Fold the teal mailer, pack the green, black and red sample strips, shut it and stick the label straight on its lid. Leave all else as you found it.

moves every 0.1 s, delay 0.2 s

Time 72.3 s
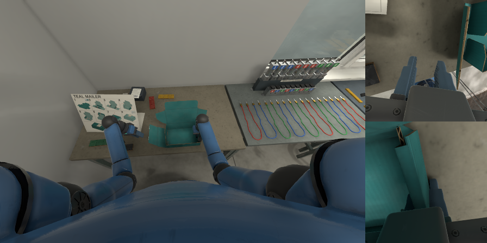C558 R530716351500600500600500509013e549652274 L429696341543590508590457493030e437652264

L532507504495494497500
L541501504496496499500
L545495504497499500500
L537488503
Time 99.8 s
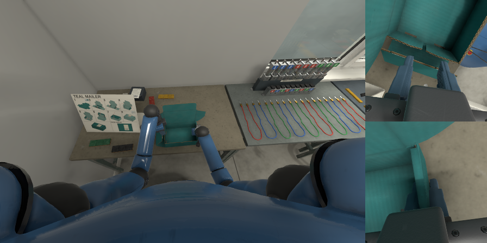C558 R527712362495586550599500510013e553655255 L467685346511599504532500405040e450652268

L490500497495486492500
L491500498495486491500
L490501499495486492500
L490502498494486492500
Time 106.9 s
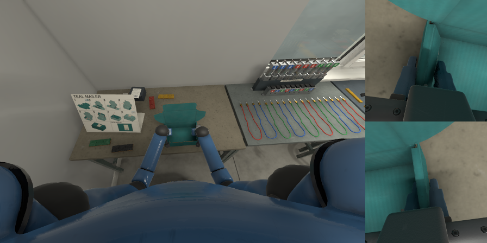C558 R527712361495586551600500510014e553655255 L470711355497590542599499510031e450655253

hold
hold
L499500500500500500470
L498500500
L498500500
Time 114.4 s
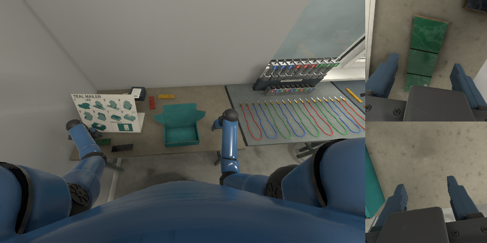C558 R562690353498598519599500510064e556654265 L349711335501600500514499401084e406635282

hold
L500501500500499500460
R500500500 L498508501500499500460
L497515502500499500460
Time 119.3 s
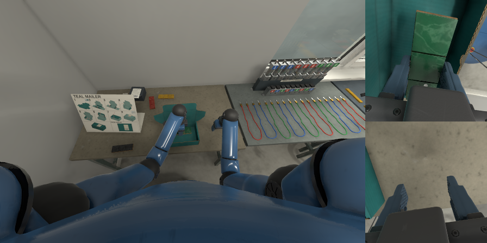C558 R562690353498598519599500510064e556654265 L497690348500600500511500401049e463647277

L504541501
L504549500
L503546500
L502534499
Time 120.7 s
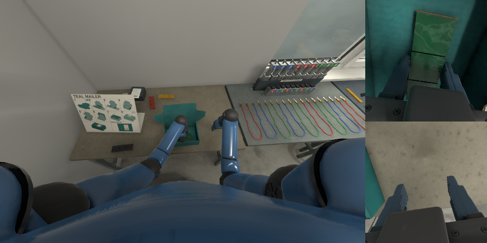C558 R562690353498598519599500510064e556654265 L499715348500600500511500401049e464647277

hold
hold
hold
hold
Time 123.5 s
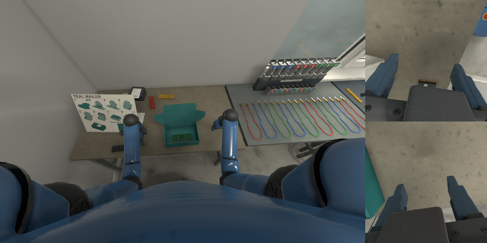C558 R562690353498598519599500510064e556654265 L428698335501600500511500401084e444654258

L451512487
L452512487
L452511487
L459514489
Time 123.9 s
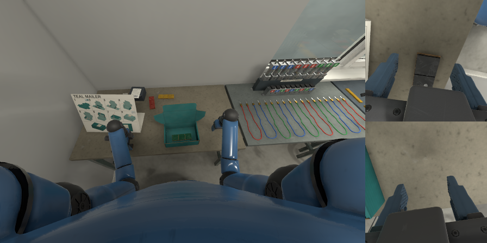C558 R562690353498598519599500510064e556654265 L409703330501600500512500401084e441654257

L470521493
L483519496
L494509499
hold
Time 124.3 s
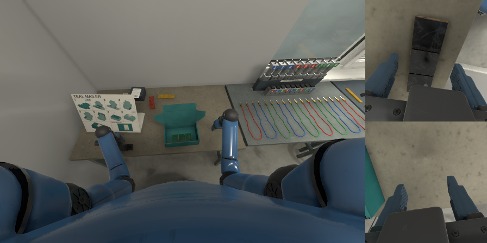C558 R562690353498598519599500510064e556654265 L393711325501600500512500401084e437653259

hold
hold
hold
L499508501500499500460
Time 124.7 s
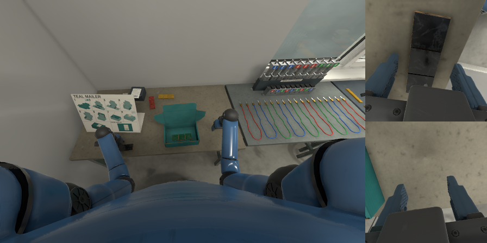C558 R562690353498598519599500510064e556654265 L393712325501600500512500401084e436653259

L498516502500498500460
L498511501500499500460
L499503500
L500500500500500501460
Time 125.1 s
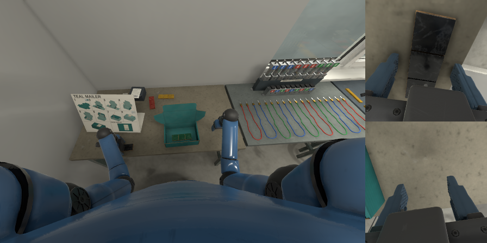C558 R562690353498598519599500510064e556654265 L392716326501600500514500401082e436653259

L500500500500500500460
L501500499500500500460
L500500499500500500490
L500500500500500500490
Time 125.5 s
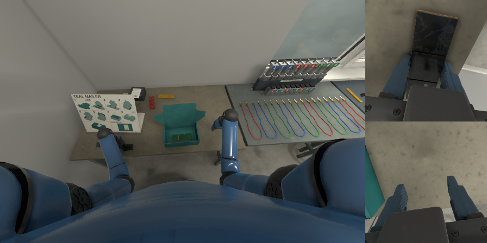C558 R562690353498598519599500510064e556654265 L392716326500600500514500401049e436653260

L500499500500500500490
L500496500
L501490501
L507479502
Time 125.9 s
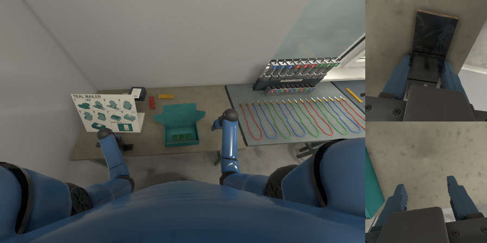C558 R562690353498598519599500510064e556654265 L392716326500600500514500401049e436653259

L516471504
L530474508
L543481511
L549485513
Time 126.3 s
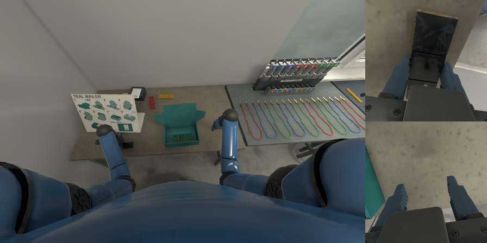C558 R562690353498598519599500510064e556654265 L399705328500600500514500401049e438653258

L549486514500501499500
L549486513
L549485513
L549485514
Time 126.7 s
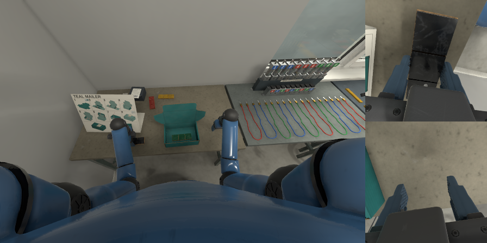C558 R562690353498598519599500510064e556654265 L418700333500600500513500401049e442654258

L550485514
L550486513500501499500
L550488512
L550491511
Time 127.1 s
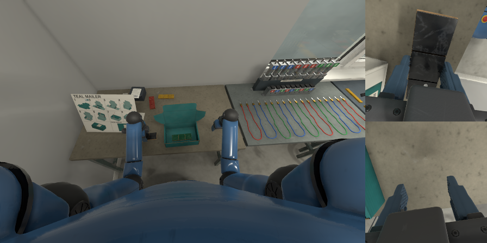C558 R562690353498598519599500510064e556654265 L440693339500600500513500401049e445653261

L551494509
L552497508500501500500
L553499507
L553499507
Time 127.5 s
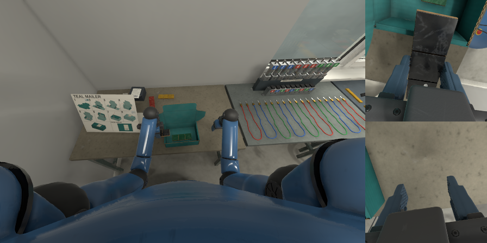C558 R562690353498598519599500510064e556654265 L463690344500600500512500401049e450652267

L552499507
L552499506
L549499506
L530499503
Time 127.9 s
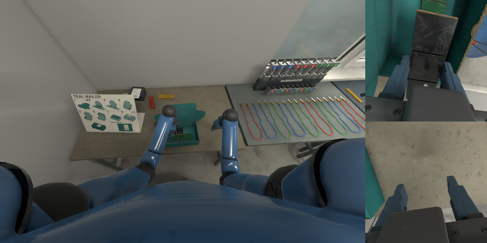C558 R562690353498598519599500510064e556654265 L486690347500600499511500401049e458649273

L509499501
hold
hold
hold
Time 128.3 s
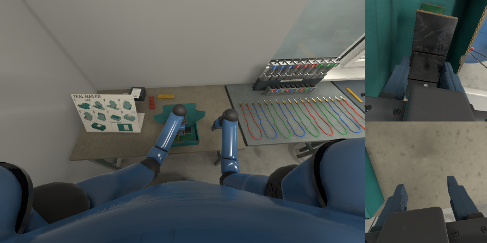C558 R562690353498598519599500510064e555654265 L497690348500600500511500401049e463647277

L500500500500501500500
L502510500
L504528500
L504540500
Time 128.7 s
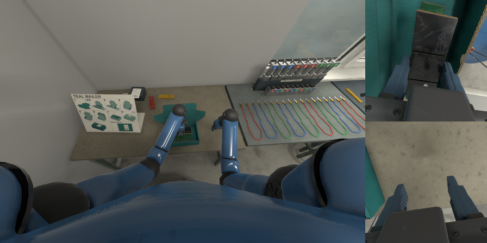C558 R562690353498598519599500510064e556654265 L497691348500600500510500401049e463647277

L504542500
L503535500
L502523500
L501511500
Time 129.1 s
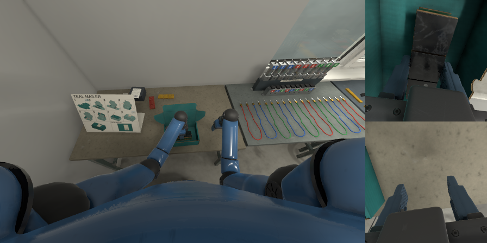C558 R562690353498598519599500510064e556654265 L499708348500600499510499401049e464647277

L500503499
hold
hold
hold
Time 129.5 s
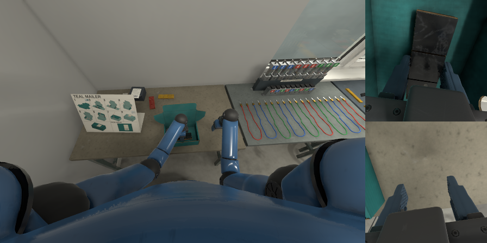C558 R562690353498598519599500510064e556654265 L499713348500600500510500401049e464647277

L500500500500500500525
hold
L500499500
hold
L500499500
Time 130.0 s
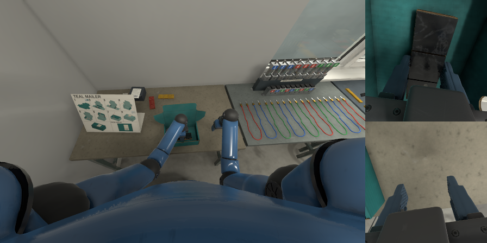C558 R562690353498598519599500510064e556654265 L499713348500600500510500401051e464647277

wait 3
L500499500
hold
L500498500
L500497500
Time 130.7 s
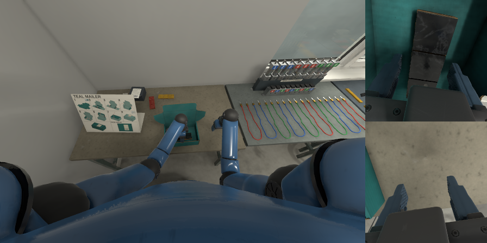C558 R562690353498598519599500510064e556654265 L499712349500600500510500401074e464647277

L498485499
L495466499
L491456499501498500500
L487457498502496499500
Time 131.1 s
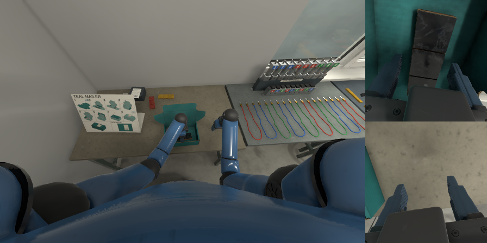C558 R562690353498598519599500510064e556654265 L499709348500600500510500401074e464647277

L483467497503494498500
L479479496505491497500
L475489495507488497500
L473494495508486497500
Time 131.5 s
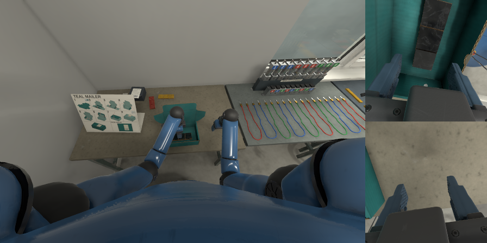C558 R562690353498598519599500510064e556654265 L493691348502600503516503401074e461648274

L472495495509486496500
L471495495509486496500
L470495495509485496500
L471495495509485496500
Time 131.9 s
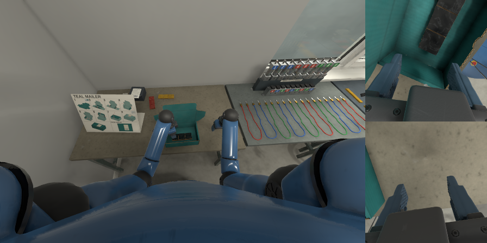C558 R562690353498598519599500510064e556654265 L482688346506598516535513407074e454653263

L471493495508485496500
L471490496507485495500
L472487496506485495500
L472485495506485495500
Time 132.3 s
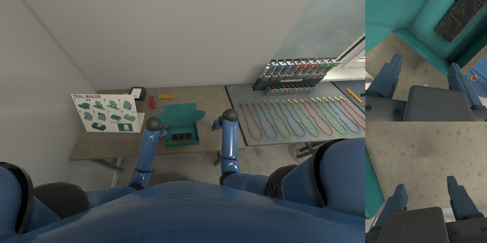C558 R562690353498598519599500510064e556654265 L469685343507595531557522421074e449655251

L472483495505484494500
L473483495505484494500
L473483496505484494500
L472483496505484494500
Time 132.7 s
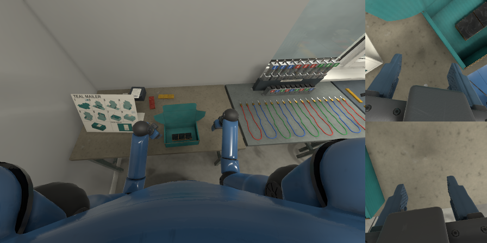C558 R562690353498598519599500510064e556654265 L456678341506591541576522439074e447655244

L472483497504485494500
L474483499504485494500
L476481507503484494500
L479479517502484494500
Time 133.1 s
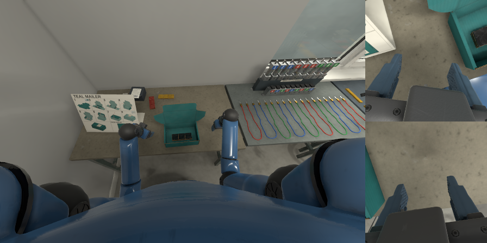C558 R562690353498598519599500510064e556654265 L444671339504587549590518460074e447655240

L482478527501483495500
L484478534499483495500
L485477538499483495500
L486476538499483495500
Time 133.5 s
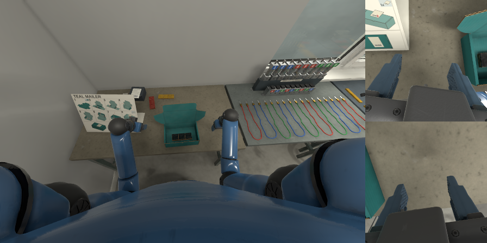C558 R562690353498598519599500510064e556654265 L434662346499585552598510485074e446655250

L486476537499483494500
L486476537500484494500
L489482528500487496500
L495491513
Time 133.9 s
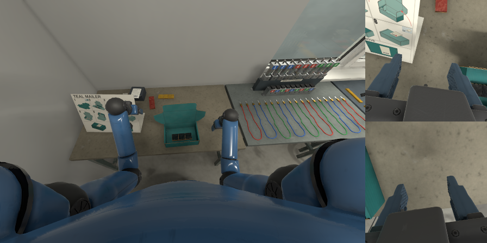C558 R562690353498598519599500510064e556654265 L427651363493586550599501511074e442650272

hold
hold
hold
hold
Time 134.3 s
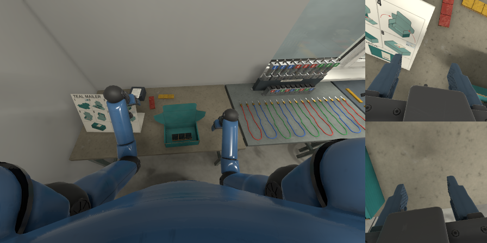C558 R562690353498598519599500510064e556654265 L424647371491587549597498523074e440646281

hold
B503498500
B509495500
B516490500
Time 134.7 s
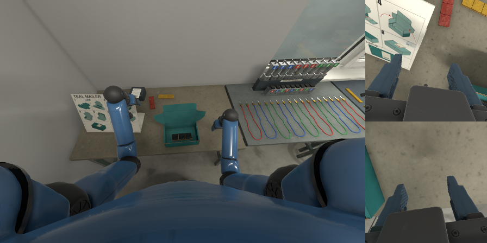C558 R562690353498598519599500510064e556654265 L424647371491587549597498522074e440646281

B522486500
B527484500
B530482500
B532480500
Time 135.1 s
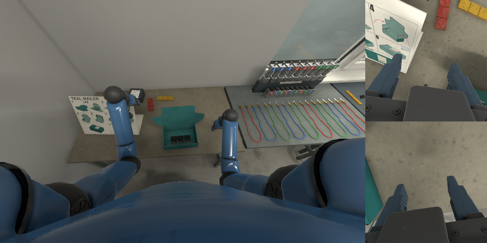C558 R562690354498598519599500510064e557654266 L425646371491587549597497522074e441647282

B533480501
B533480501
B531481500
B528483500
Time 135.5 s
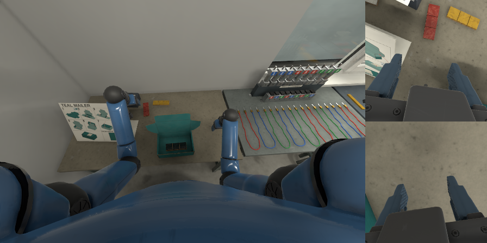C558 R562690353498598519599500510064e556654265 L424647371491587549597498522074e440646281

B524486500
B519489500
B512492500
B506496500
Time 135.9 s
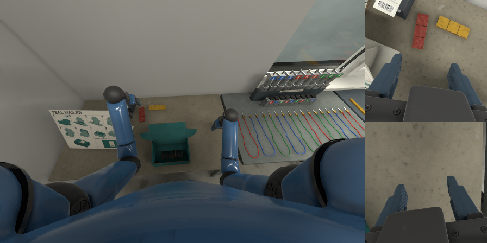C558 R562691353498598519599500510064e555654264 L424647370491587549597498522074e440646280

hold
hold
hold
hold
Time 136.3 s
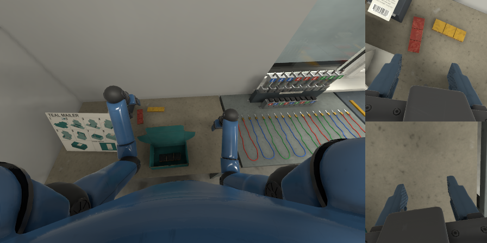C558 R562690353498598519599500510064e556654265 L424647370491587549597498522074e440646281

hold
hold
hold
hold
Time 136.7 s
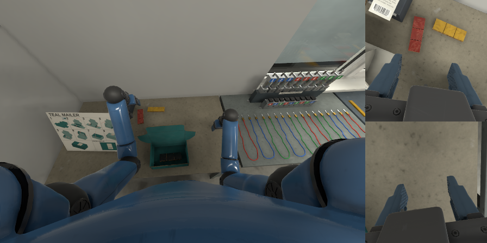C558 R562690353498598519599500510064e556654265 L424647371491587549597498522074e440646281

L499502501
L495516511499500500500
L492531522498501500500
L491537527497501500500
